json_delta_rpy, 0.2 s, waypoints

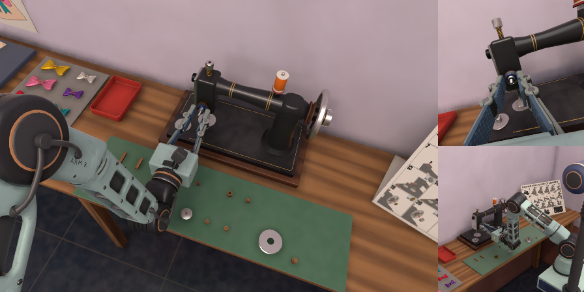R 698 -19 141, 100 -1 0, -1 -100 -1, 25. Base. Camera 244 -183 750, 53 12 -84, 31 -95 6

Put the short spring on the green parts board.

{"arm": {"position": {"x": 1.8, "y": -0.8, "z": 0.0}, "rotation": {"roll": 0.0, "pitch": 0.1, "yaw": 0.0}}}
